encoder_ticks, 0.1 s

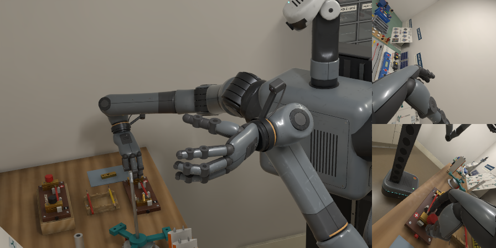R joints -42 53 51 64 97 -105 -121, 42 -692 839, 1 -1 -100, 48 88 -1, 32, tips 16 22 123, 26 71 124, 6 71 124, -13 40 66. L joints 41 14 -33 134 -12 -80 143, 527 -11 1339, 59 -79 17, -81 -55 23, 96, tips 17 13 122, 29 -106 123, 6 -107 125, -18 -107 121. Torso joints 669. Base. Camera 1267 659 1819, -68 -61 -41, -65 76 -6
1565,2655,2627,2776,3157,854,668,32,16,22,123,26,71,124,6,71,124,-13,40,66,2513,2212,1678,3577,1914,1138,3677,96,17,13,122,29,-106,123,6,-107,125,-18,-107,121,669,0,0,2048

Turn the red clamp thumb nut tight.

1546,2769,2468,2757,3190,829,409,32,16,22,123,26,72,124,6,72,124,-13,40,66,2512,2213,1678,3577,1914,1138,3677,96,17,13,122,29,-106,124,6,-107,125,-18,-107,121,669,0,0,2048
